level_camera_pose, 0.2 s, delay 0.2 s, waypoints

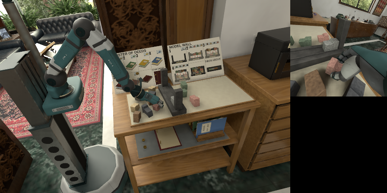R 7 679 832, 29 87 39, 80 0 -60, 32, tips 15 21 124, 23 68 126, 6 68 126. Base. Camera 733, -6 59 81, 99 11 0
R502670458529587539580500440032t500500500i500500500m500500500 B500500500

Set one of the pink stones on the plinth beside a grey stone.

R502672458515594529589500455017t501511498i500495499m500494498
